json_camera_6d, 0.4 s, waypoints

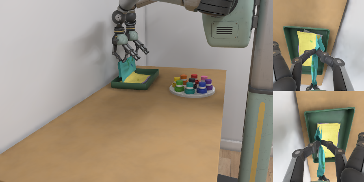R -31 -240 1572, 4 95 32, 96 6 -29, 0, tips 0 -4 142, 23 102 129, 0 13 148, -23 102 129. L -90 -181 1398, 3 95 32, -96 -7 29, 0, tips 0 2 141, 23 -103 129, 0 -13 148, -23 -103 129. Base. Camera 443, -4 -94 -33
{"right": {"position": [-0.031, -0.240, 1.572], "rotation": [0.291, -0.322, 0.901, 0.956, 0.058, -0.288], "gripper": 0.000, "thumb": [0.000, -0.004, 0.142], "index": [0.023, 0.102, 0.129], "middle": [0.000, 0.013, 0.148], "ring": [-0.023, 0.102, 0.129]}, "left": {"position": [-0.090, -0.181, 1.398], "rotation": [-0.295, 0.317, -0.901, -0.955, -0.071, 0.288], "gripper": 0.000, "thumb": [0.000, 0.002, 0.141], "index": [0.023, -0.103, 0.129], "middle": [0.000, -0.013, 0.148], "ring": [-0.023, -0.103, 0.129]}, "base": [0.000, 0.000, 0.000]}

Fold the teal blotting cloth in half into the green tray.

{"right": {"position": [-0.036, -0.250, 1.571], "rotation": [0.300, -0.324, 0.897, 0.953, 0.061, -0.297], "gripper": 0.000, "thumb": [0.000, 0.003, 0.138], "index": [0.023, 0.103, 0.128], "middle": [0.000, 0.005, 0.145], "ring": [-0.023, 0.103, 0.129]}, "left": {"position": [-0.096, -0.190, 1.396], "rotation": [-0.303, 0.320, -0.898, -0.952, -0.070, 0.297], "gripper": 0.000, "thumb": [0.000, -0.003, 0.138], "index": [0.023, -0.103, 0.128], "middle": [0.000, -0.005, 0.145], "ring": [-0.023, -0.103, 0.129]}, "base": [0.000, 0.000, 0.000]}
